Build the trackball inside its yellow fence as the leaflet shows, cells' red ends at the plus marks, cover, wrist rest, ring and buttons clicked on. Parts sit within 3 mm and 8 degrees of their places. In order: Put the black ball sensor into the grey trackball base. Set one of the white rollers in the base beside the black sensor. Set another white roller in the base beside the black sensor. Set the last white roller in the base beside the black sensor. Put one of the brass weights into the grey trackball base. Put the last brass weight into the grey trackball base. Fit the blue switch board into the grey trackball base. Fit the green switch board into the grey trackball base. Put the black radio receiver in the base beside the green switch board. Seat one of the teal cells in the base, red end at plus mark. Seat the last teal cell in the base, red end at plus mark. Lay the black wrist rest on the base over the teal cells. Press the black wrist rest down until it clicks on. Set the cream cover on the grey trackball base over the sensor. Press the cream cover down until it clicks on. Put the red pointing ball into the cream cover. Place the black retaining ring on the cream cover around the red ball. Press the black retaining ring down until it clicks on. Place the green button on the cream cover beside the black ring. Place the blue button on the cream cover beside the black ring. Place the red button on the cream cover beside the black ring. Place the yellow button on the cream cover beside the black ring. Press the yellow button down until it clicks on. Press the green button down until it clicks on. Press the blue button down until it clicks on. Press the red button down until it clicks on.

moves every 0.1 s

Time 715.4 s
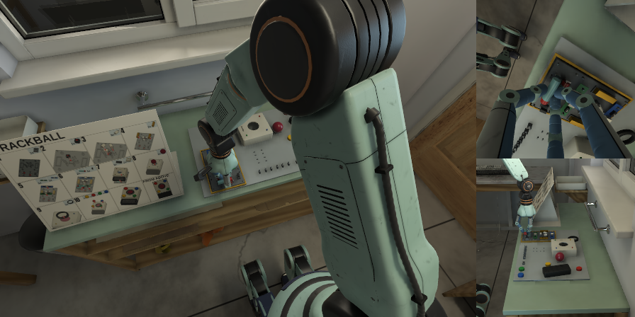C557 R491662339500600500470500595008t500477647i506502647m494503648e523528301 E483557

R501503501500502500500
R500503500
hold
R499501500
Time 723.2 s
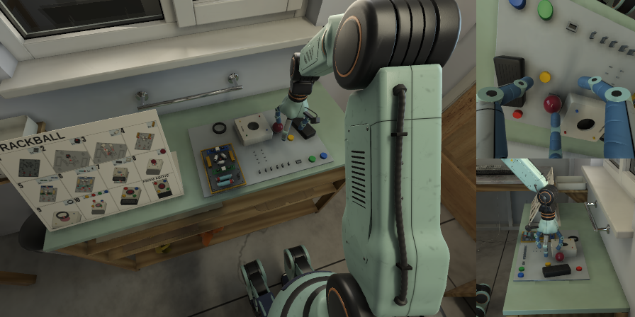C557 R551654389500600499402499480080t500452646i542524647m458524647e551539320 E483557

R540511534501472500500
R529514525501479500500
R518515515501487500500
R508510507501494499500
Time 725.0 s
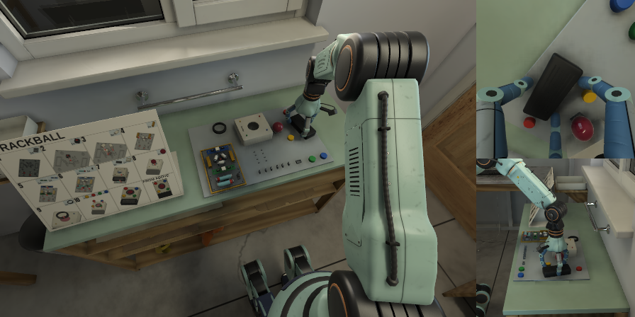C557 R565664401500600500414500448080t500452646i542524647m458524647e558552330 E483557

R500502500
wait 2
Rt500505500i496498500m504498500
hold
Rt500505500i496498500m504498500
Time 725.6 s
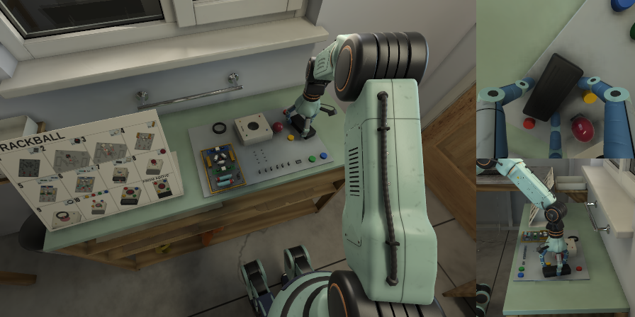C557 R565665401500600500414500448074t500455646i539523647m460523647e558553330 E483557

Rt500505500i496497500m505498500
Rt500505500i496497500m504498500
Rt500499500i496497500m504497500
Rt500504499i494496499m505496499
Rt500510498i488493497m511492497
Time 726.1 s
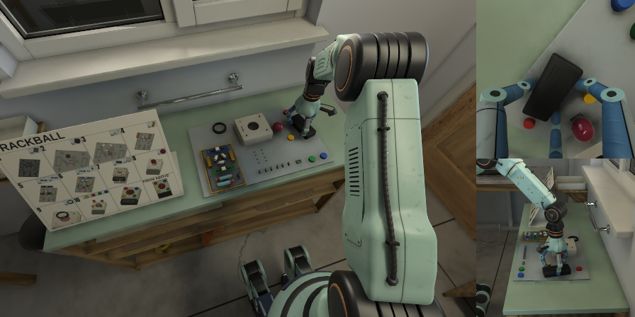C557 R565665401500600500414500448066t500457646i534520647m465521647e558553330 E483557

Rt500516496i485491495m515490495
Ri488491496
Rt500518496i489489497m511490497
Ri492489497m508489497
Rt500516496i493488497m507489497
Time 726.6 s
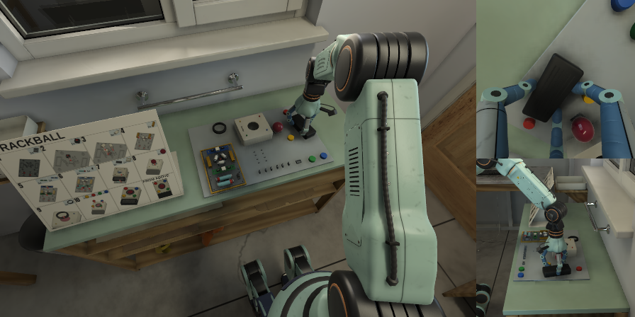C557 R565665401500600500414500448057t500459646i529520645m472519645e558553330 E483557

Rt500515497i494488498m506489498
Rt500514497i497489498m503489498
R500497500t500513498i498490499m501490499
R500492500t500512498i500491499m500491499
R497485498500502500500i501491499m499492499
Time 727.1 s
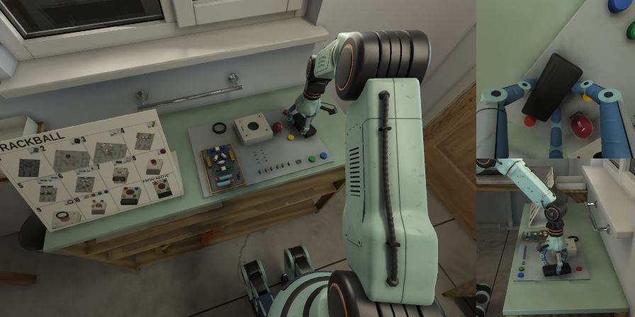C557 R565663400500600500414500449059t500457647i529519646m471518646e558552329 E483557

R491478493500506500500i501492499
R480475485500514500500
R469476476500522500500t500514497i499491499m500491499
R461482469499527500500t500515497i499490499m501490499
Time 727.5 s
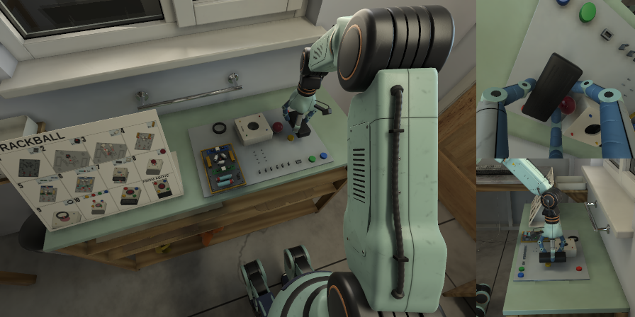C557 R557654394500600501406500467059t500457647i530518646m471518646e554542323 E483557

R456489466499530500500
R455496465500532500500
R455501465500532500500t500514497i499491498m500491498
R454503464499532500500t500513497i500492499m499492499
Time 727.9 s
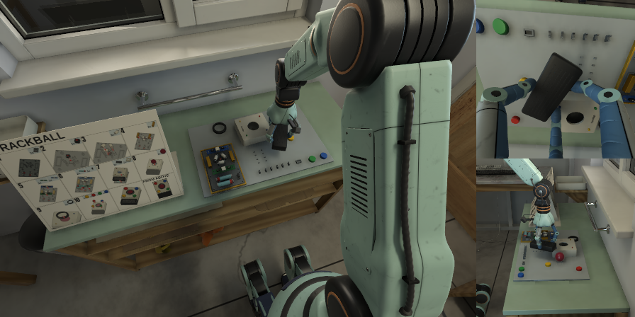C557 R535651376500600501402500519059t500457647i529518646m471518646e545531313 E483557

R455504465499531500500t500512498i501493499m499493499
R455504465500532500500t500513497i500492499
R455504465500532500500t500515497i499491499m501491499
R455504465499532501500
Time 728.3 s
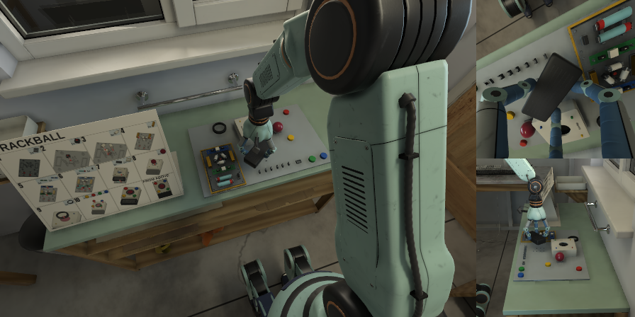C557 R518653362501600501418500558059t500457647i530518646m470518646e537527306 E483557

R455504465500532501500i499490499
R456505465500532500500
R457505467500531500500t500514497i500491499m500492499
R465506473499525501500t500513497i501492499m499493499
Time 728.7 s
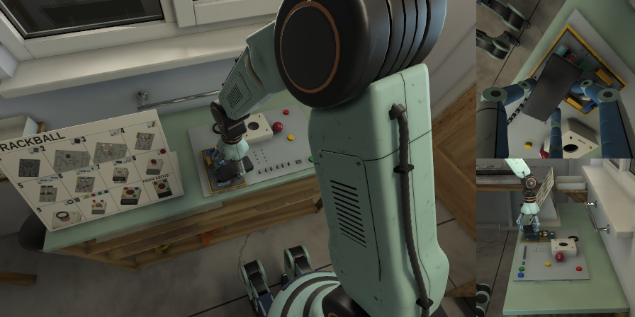C557 R497655345501600501458500591059t500457647i530518646m471518646e529525301 E483557

R477507482499517501500t500512498i501493499
R488507490500509501500i501494499m499494499
R495508496500504500500i501493499
R499507499t500514497i500492498m500492499
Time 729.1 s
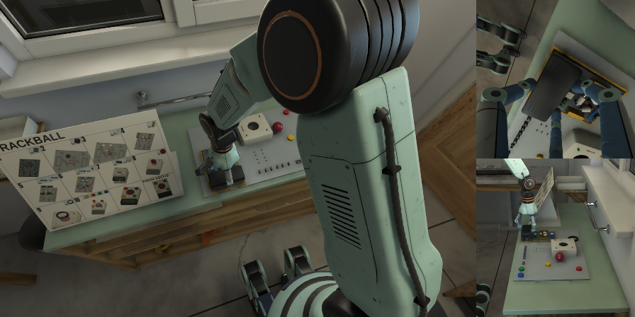C557 R492659341501600500469500595059t500457647i530518646m470518646e525527301 E483557

R500504501t500515497i498490498m501491499
R501502501t500516496m501490498
Rt500517496i498489498m502490498
R500501500
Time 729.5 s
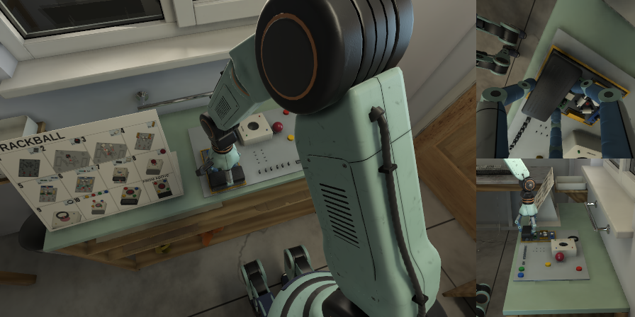C557 R492660342500600500469500595058t500457647i529518646m471518646e524527301 E483557

hold
hold
hold
R499501500500499500500
R499503501
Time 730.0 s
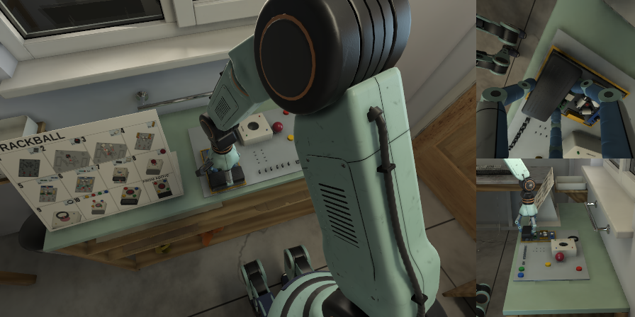C557 R492660342500600500468500595058t500457647i529518646m471518646e524528301 E483557

R499506501500499500500
R500508500
R500506500
R500504500
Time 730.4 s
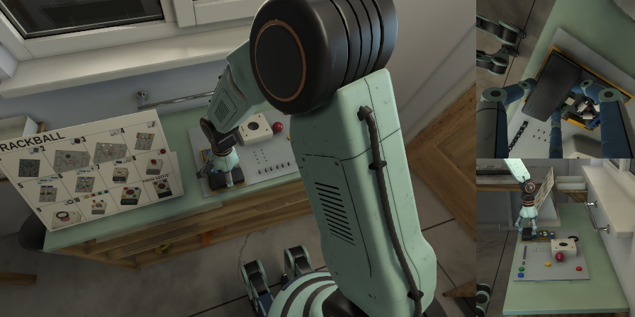C557 R492663342500600500468500595058t500457647i529518646m471518646e523529303 E483557

R499502499
R498500497
R498500497
Rt500516497i499490499m501490499
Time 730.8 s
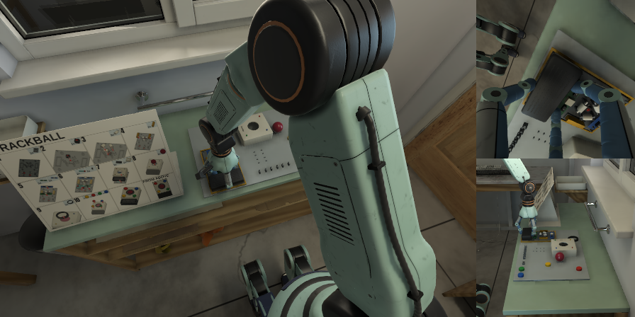C557 R491663341500600500468500595058t500457647i529518646m471518646e523530303 E483557

R500501500
R500502501
Rt500515497i500491499m501491499
R500501500t500514497m500492499
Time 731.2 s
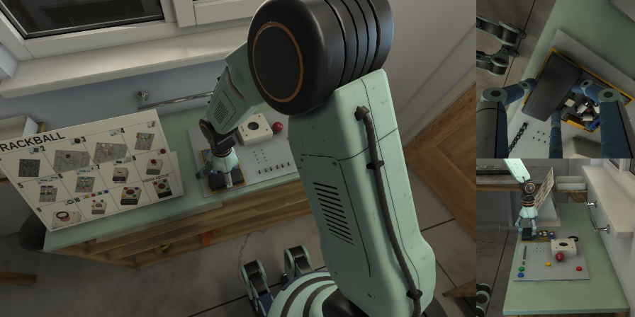C557 R491663341500600500468500595059t500457647i529518646m470518646e522530303 E483557

Rt500513497i501492499m500493499
Ri501493499m499493499
Rt500510498i500496499m500496499
Rt500503500i500498500m500498500
R500501500t500499500i501500500m499500500
Rt500497500i503501500m497501500
Rt500495500i505502500m495502500
Rt500494500i511504501m489505500
Rt500497500
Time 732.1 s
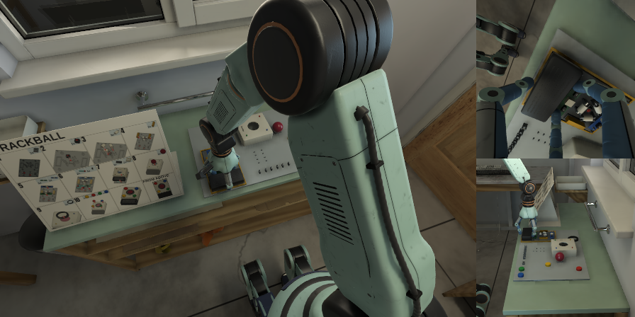C557 R491664341500600500468500595070t500452647i534521646m466521646e522530303 E483557

Rt500502500i506502501m494502501
R500498500m498500500
R500490500
R500483499
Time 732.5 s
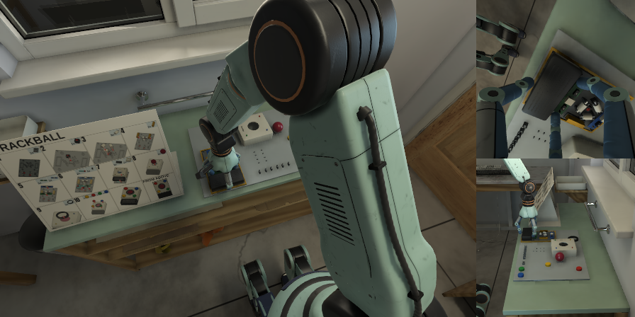C557 R492662341500600500468500595077t500453647i540523647m460523647e523529302 E483557

R503488492
R506496485
R506500482
R506501483
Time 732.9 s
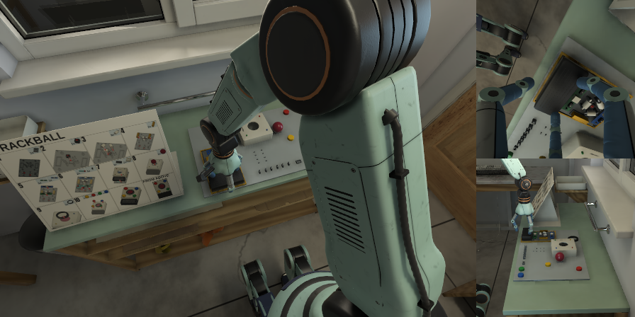C557 R493659336500600500468500595076t500454647i540523647m460523646e525525298 E483557

R504503489
R501505496
R500508500
R501512500
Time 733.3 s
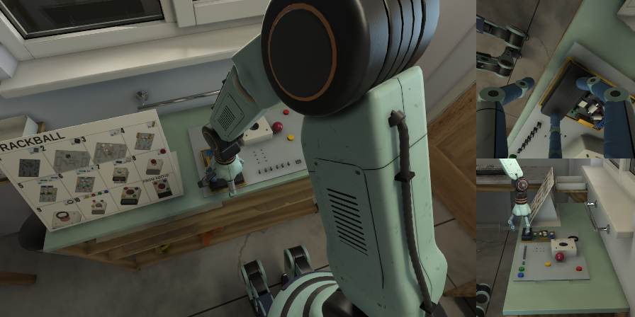C557 R494660334499600501468499595076t500454647i540522646m460522646e525524298 E483557

R501516499
R501518499m501501502
R501518498
Ri500502503m501503503
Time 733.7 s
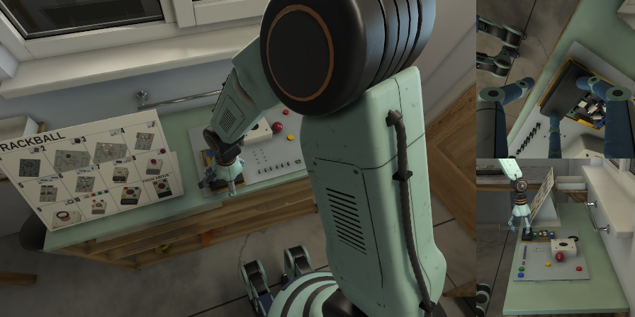C557 R494661334499600503468497595076t500454647i540522644m459521644e525525299 E483557

hold
Ri500503504m502503504
R501515499
R501504499m502504504
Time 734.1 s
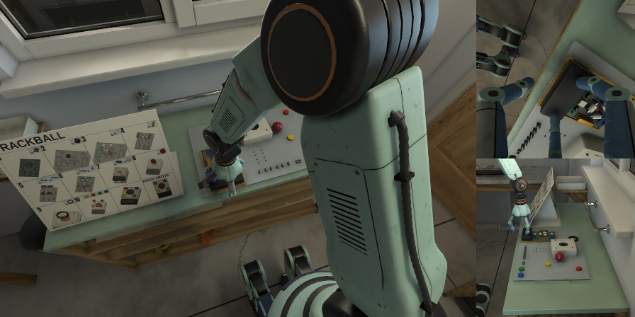C557 R494660334499600503468496595076t500454647i540522645m460522645e525524298 E483557

R500493499i500503504
R500493500497500499500m501503502
R500496500i500499500m500499500
Ri499498498m499498498
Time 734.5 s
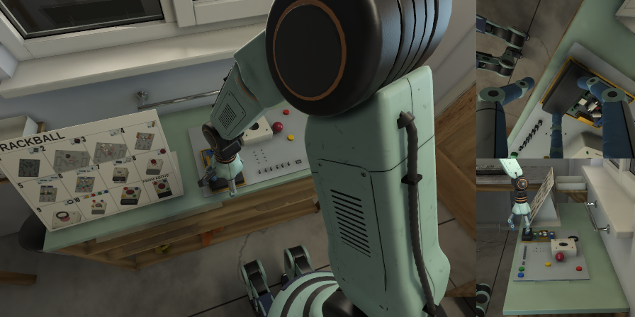C557 R495658333500600500468500595077t500454647i540524649m461525648e526523297 E483557

hold
R500499501t500495500i505502499m494502499
R502496507500502500500t500483500i516509500m484508500
R505494516500504500500t500472500i525514500m475514500
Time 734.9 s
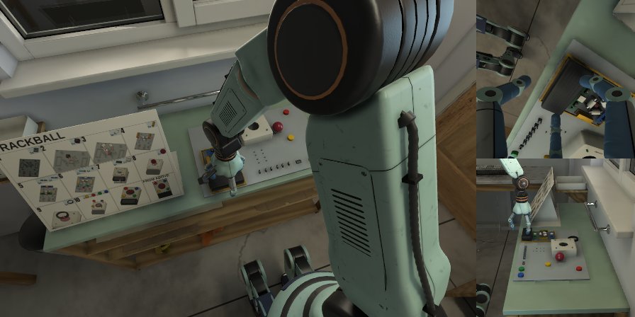C557 R495657334500600500469500595087t500448647i544526648m455526647e527523297 E483557

R511494529500507500500t500473500i526515499m475514499
R515495541500509500500m483510499
R517496548500511500500t500491499
R518497551500512500500
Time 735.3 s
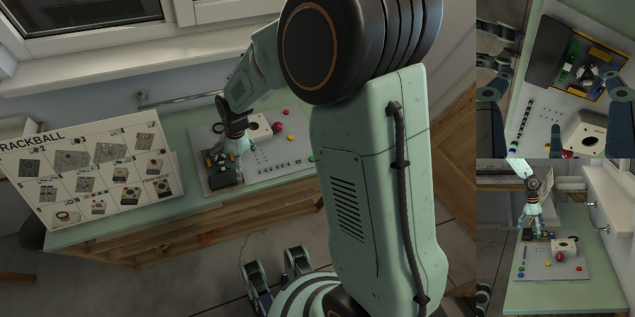C557 R500655351500600500482500598142t500421647i570540647m430540647e529526303 E483557

R519498551500512500500
R519498553501512500500
R519498552501512499500
R519498552501512499500
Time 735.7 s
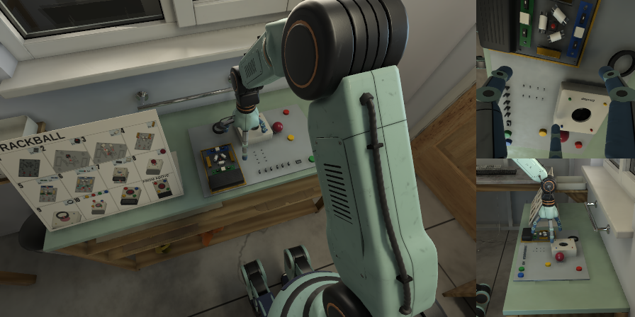C557 R509654377500600499502501600142t500419646i570541647m430541647e532535313 E483557

R517501549501511500500
R516503544501510500500
R512505533501508500500
R507505520501505500500
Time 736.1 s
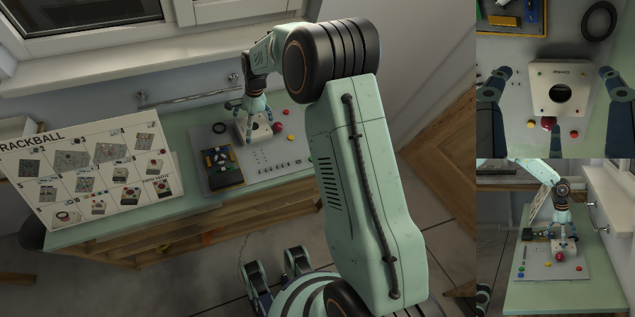C557 R515655394500600500516500599142t500419646i570541647m430541647e535546322 E483557

R503505510
R501504503
hold
hold
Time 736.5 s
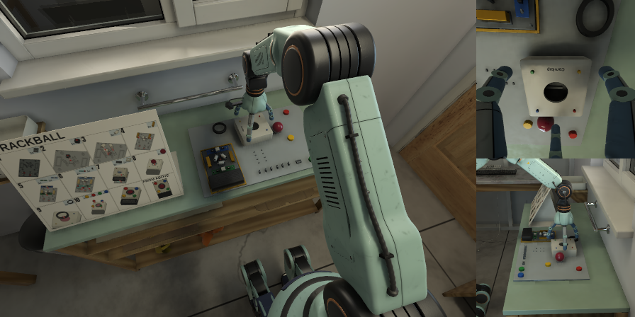C557 R516656395500600500517500599142t500419646i570541647m430541647e535548324 E483557

hold
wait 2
R500511500
R500521500
R500518500
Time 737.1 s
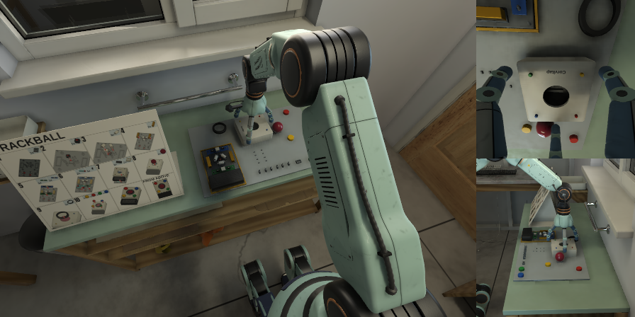C557 R516659395500600500517500599142t500419646i570541647m430541647e535550326 E483557

R500508500
R500503500
hold
hold
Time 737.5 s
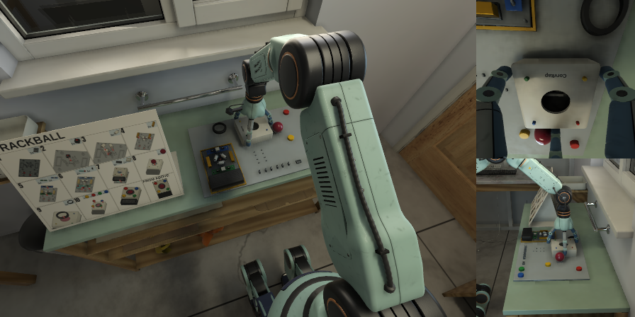C557 R516663396500600500517500599142t500419646i570541647m430541647e535552326 E483557

hold
Rt500513500i490494500m510494500
hold
Rt500509500i493496500m507496500
Rt500501502i496497503m503498503
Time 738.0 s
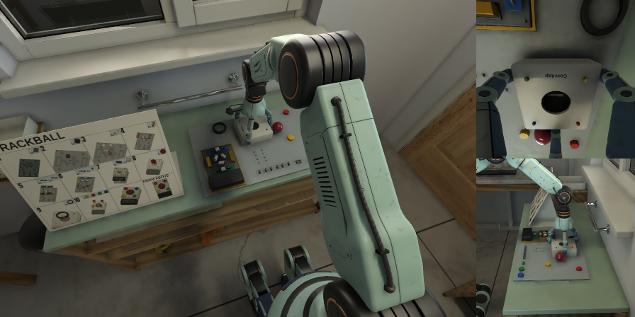C557 R516663396500600500517500599132t500427646i565538646m436537646e535552326 E483557

Rt500507504i487492505m512493505
Rt500515504i478487505m521488505
Ri479487504
Rm519489503
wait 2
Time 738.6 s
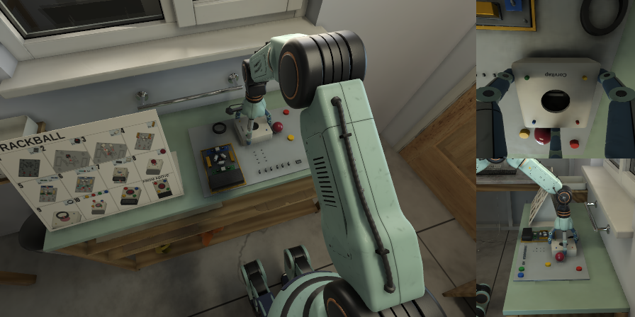C557 R516663396500600500517500599130t500427648i563537648m437536649e535552326 E483557

R500494500
R499488499
R496486495500495500500
R491487489500487500500
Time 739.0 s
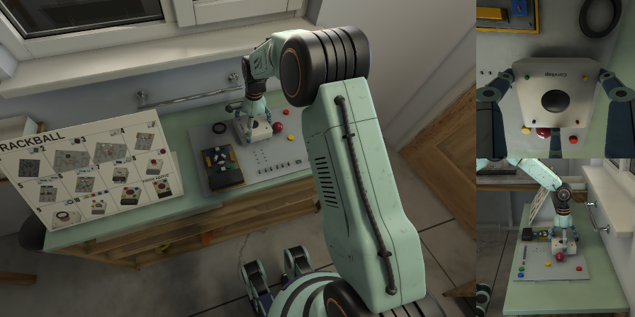C557 R515660395500600500516500599130t500427648i563537648m437536649e534549325 E483557

R483488479500474500500
R475490470499464500500
R471492465499458500500i481486503m519490503
R469493463500455500500
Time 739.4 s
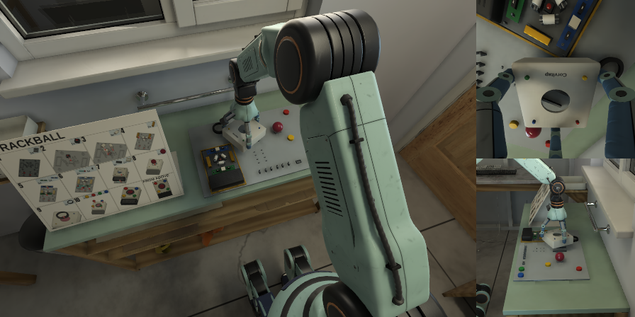C557 R505655383500600500465500594130t500427648i563537648m438536649e531541318 E483557

R469495462500454500500
R469497462499454500500
R471498464499456500500
R473498468499461501500
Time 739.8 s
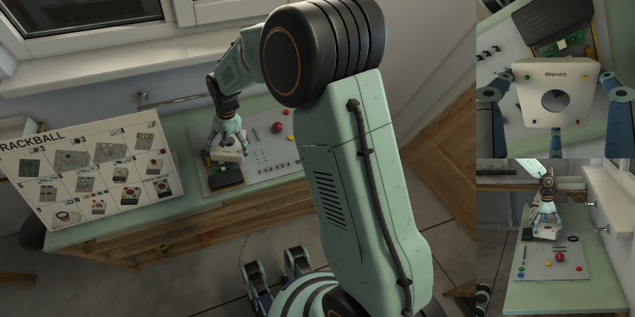C557 R494653368500600501418500557130t500427648i564537648m438536649e525534309 E483557

R480500476499471501500
R488502486499482500500
R494503493499491500500
R498503498
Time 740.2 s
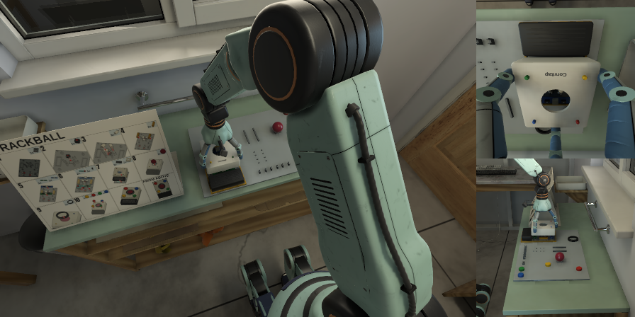C557 R486654358500600500402500520130t500427648i564537648m438536649e523533306 E483557

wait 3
Ri480486504m517489503
hold
hold
R500501501
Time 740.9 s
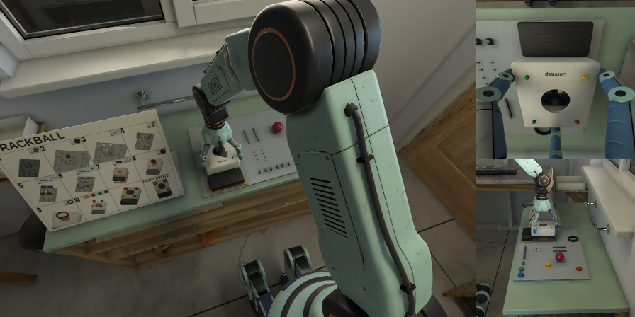C557 R486654358500600500402500521130t500427648i564537648m438536649e523533307 E483557

R500504501
R500511501
R500517500
R500514500
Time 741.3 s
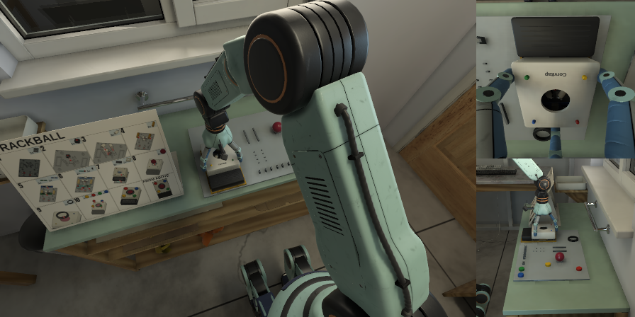C557 R486660359500600499402500521130t500427648i563536648m438536649e522535308 E483557

R500508500501500500500
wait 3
R500500500t500507502i491493503m509495502
Rt500501500i500500501m500500501
Rt500498500i502501500m498501500
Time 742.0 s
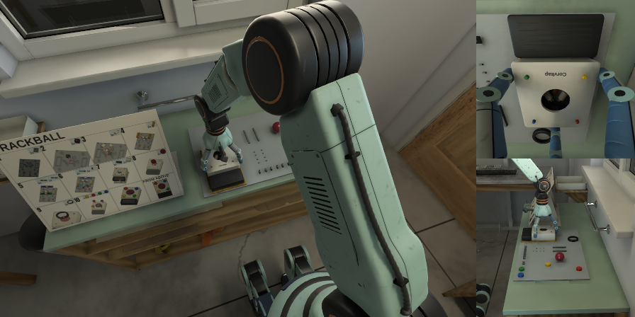C557 R486661359500600500402500521133t500425648i565537648m436536649e521536309 E483557

Rt500496500i502502500m497502500
Rt500493500i503502500m496502500
Rt500493499i504502499m495503499
Rt500497499i503502499
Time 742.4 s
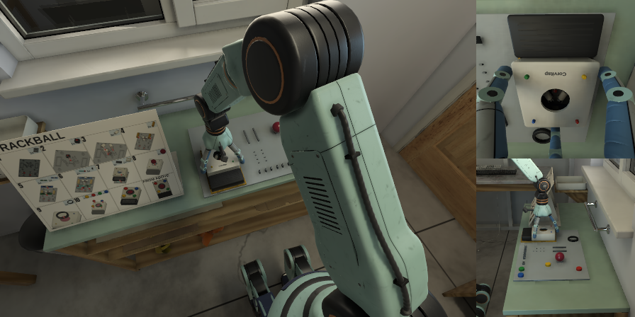C557 R486661359500600500402500521142t500418647i569540648m432539648e521536309 E483557

Ri502501499m497502499
R500497500m498502499
R500492500
R500487500
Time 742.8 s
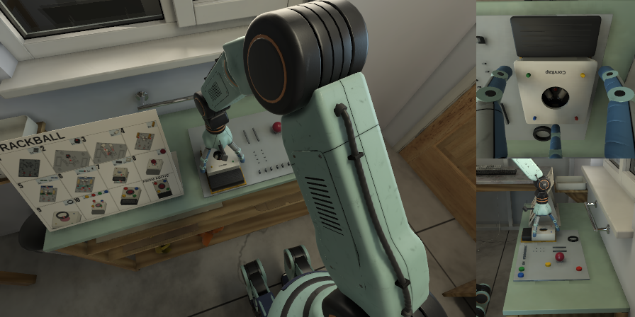C557 R486658359500600500402500521142t500418647i570541647m429541647e521535308 E483557

R500484500
R500486500
R500493500
hold
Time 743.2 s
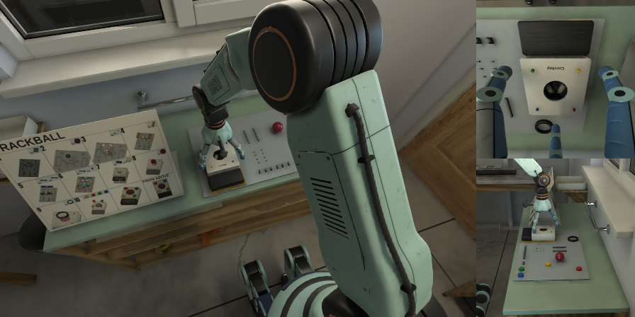C557 R486654359500600500402500521142t500418647i570541647m429541647e523533306 E483557

hold
Rt500505500i496498499m502498499
Rt500513503i488493503m510494502
Rt500526505i476486505m523487505
Rt500526504i475485503m525486504
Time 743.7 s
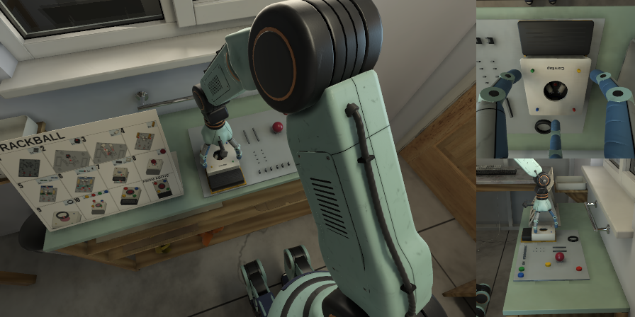C557 R486654359500600500402500521123t500431650i560534649m439535649e523533306 E483557

Rt500521502i479488501m521488502
Rt500514499i486492498m515491499
Rt500511497i489494496m511493497
Rt500512496i491495496m509494496
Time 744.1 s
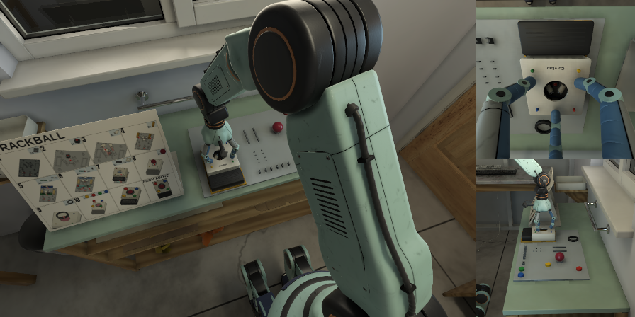C557 R486654359500600500402500521068t500457650i535520648m463521650e523533306 E483557

Rt500509496m507496496
Rm504498498
hold
hold
R499503502
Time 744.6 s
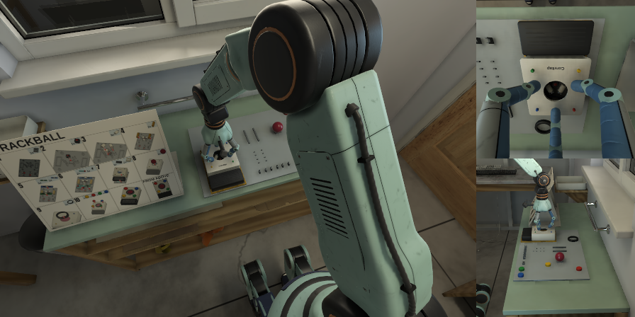C557 R486654359500600500402500521056t500464646i531518646m469518647e523533306 E483557

R498505504
R499506503
R500506501
R500508500
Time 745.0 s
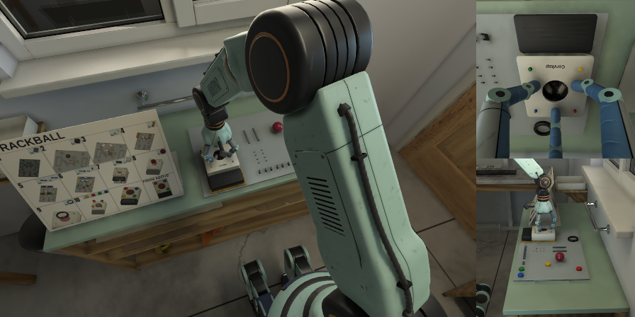C557 R486656360500600501402500521056t500464646i532518646m469518646e522534308 E483557

R500510499
R501514499i499500501
R500517499i498501502m500501501
R500517499t500501502m500502502
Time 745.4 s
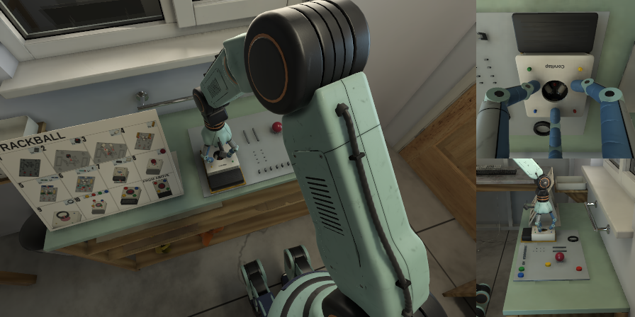C557 R485657361499600501402499521056t500464646i532517646m469517646e521535309 E483557

Ri497502503
Ri497502504m500503503
Rt500501502i496502504m500504503
R500516499
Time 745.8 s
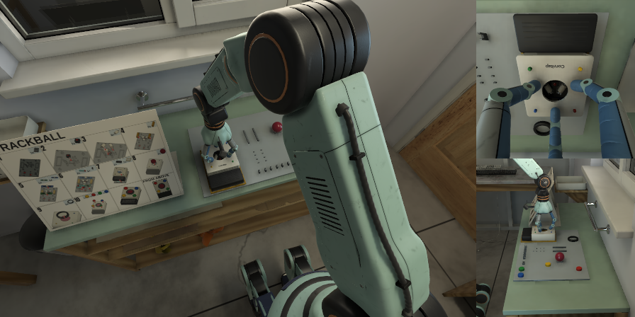C557 R485656361499600501402499520055t500464648i531517647m469517647e521535309 E483557

R500505499
R500494499t500500498i500500498m500501499
R500493500i502500495m501501496
R500495500t500499498i503500496m500498497
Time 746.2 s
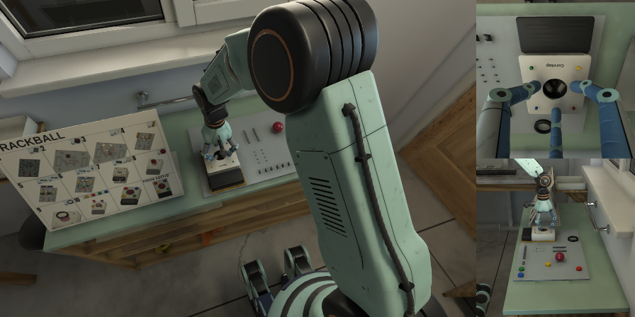C557 R486654360500600500402500521054t500465646i530517646m470519646e522533307 E483557

Ri502500499m499499499
Ri501500501
R501499501i502501501m498501501
R507497504t500507498i492496498m508495498
R514494509500499500500t500501501i499500501m501499501
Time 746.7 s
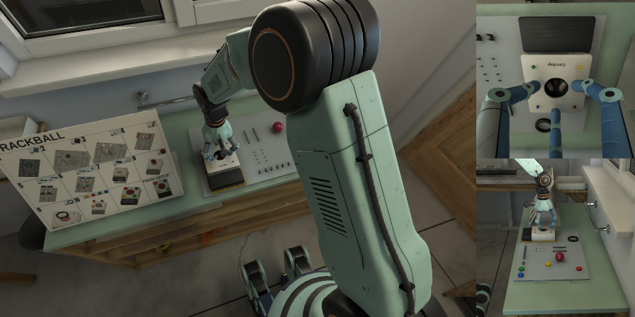C557 R487653361500600500402500521055t500465646i531518646m469518646e523533307 E483557

R526495517t500510498i487493497m513493497
R538497525500499500500t500497501i502501501m497502501
R544500530500498500500
R547503531
